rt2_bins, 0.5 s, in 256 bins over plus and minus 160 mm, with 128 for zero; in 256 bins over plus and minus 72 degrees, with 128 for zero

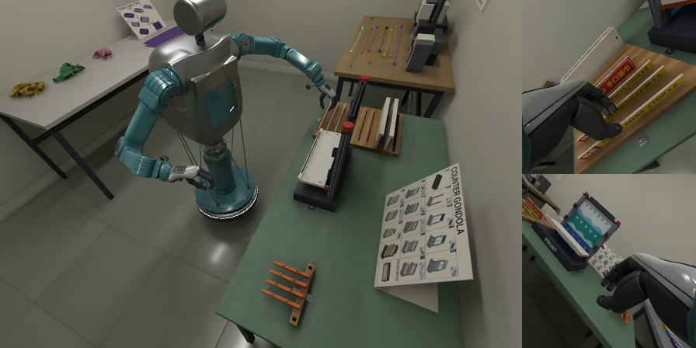R 393 -397 930, 43 25 -87, 75 43 50, 19, tips 15 30 124, 24 64 126, 7 64 125. L 495 480 812, 0 0 -100, -99 -17 0, 24, tips 15 -26 124, 24 -65 126, 7 -66 125. Base. Camera 903 -726 1600, -41 53 -74, 82 56 -5

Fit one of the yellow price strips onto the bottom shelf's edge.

0 128 128 128 128 128 128 206 128 128 128 128 128 128 128 128 128 128 128 126 128 128 128 212 128 125 128 128 129 128 128 130 128 128 128 128
